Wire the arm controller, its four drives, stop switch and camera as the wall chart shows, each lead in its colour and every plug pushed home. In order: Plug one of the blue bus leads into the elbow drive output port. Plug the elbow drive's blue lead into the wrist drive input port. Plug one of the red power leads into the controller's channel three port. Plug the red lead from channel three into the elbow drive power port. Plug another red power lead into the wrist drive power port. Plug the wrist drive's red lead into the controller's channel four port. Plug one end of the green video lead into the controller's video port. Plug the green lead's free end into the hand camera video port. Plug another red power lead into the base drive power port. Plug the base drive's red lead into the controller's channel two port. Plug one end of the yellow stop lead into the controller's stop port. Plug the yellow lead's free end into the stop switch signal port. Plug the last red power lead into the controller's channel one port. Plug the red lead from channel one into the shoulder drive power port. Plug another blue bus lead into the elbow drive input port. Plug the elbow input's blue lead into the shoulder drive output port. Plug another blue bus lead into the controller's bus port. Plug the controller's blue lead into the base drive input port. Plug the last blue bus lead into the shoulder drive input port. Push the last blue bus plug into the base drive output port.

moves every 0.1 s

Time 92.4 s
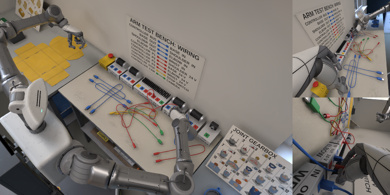C552 R552795450543549576415493552000t519547620i518568623m507549568r489547560e533741319 L395735525500594466400500501010t517468622i518430623m507453580r489457571e304691491

R500503499t503527485
R500503499t503527485
R500504499t503527485
R499504499t503527485
R499503499t503527485
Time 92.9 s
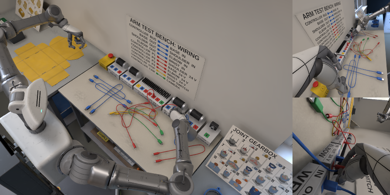C552 R552797450543549576415493552000t519547619i518568623m507549568r489547560e532743319 L395735525500594466400500501010t517468622i518430623m507453580r489457571e304691491

Rt503527485
Rt503527485
Rt503527485
Rt503527485
R500505499t503527485
R500507499t503527485
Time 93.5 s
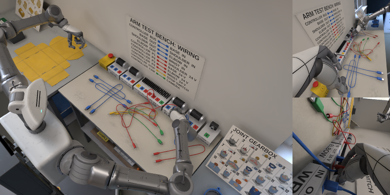C552 R552797450543548576415493552000t519547619i518568623m507549568r489547560e532744319 L394735525500594466400500501010t517468622i518430623m507453580r489457571e304691491

R500509499t503527486
R500511499t503527486e499505504
R499511499t503527486e499505503
R499511499t503527486e499506503
R500508499t503527485e499505502
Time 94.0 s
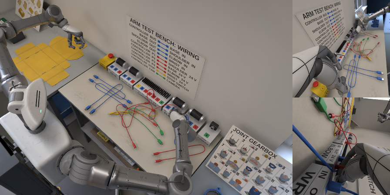C552 R552799450543548576415493552000t519547619i518568623m507549568r489547560e532745320 L394735525500594466400500501010t517468622i518430623m507453580r489457571e304691491

Rt503527486e499505502
Rt503527486
Rt503527486
Rt503526486i507469481
R499503499t501516493i505477488m500499503r500499503
R499500499t499498501i502491497m500498508r500499505
R499499498t498486503i500501500m500501508r500496508
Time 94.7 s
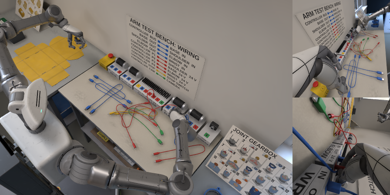C552 R552798450543549576415493552000t519544620i518567623m507547574r489546564e532744320 L395735525500594466400500501010t517468622i518430623m507453580r489457571e304691491

R500499498t497485503i499503500m500500507r500497508
R501497498t497485503m500500502r500499505
R501495497t498487502m499500502
R498490492t498489502i499503501m499500502
R495486487t498489501i499504501m500500502
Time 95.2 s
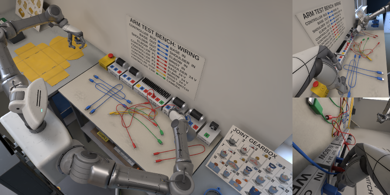C552 R551796449543549576415493552010t517533622i518571624m506547579r489544571e533741319 L395735525500594466400500501010t517468622i518430623m507453580r489457571e304691491

R492481482i500501501m500500502
R490476480499499501500i500499500m500500501
R488469481496497502500t500502500
R485466483492494504500t501506500e501465492
R480471484489491506500t501506500e501469496
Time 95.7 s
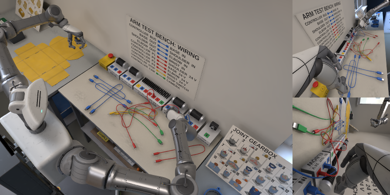C552 R545783440538554575413494549015t516528623i518571624m507547580r489544571e533725310 L395735525499594466400500501010t517468622i518430623m507453580r489457571e304690491

R476479485487490507500e501479500
R475487486486489506500e501485505
R475492487485489506500
R475496489485490505500
R476497490485489505500
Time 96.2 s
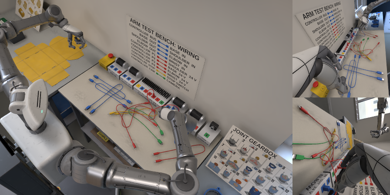C552 R530777432517577561405495532012t516531623i518571624m507547580r489544571e533716312 L395735525500594466400500501010t517468622i518430623m507453580r489457571e304691491

R476499490484489504500
R477500490484490504500
R477500491485490503500
R477501492485489502500
R478502492484489502500e503494527
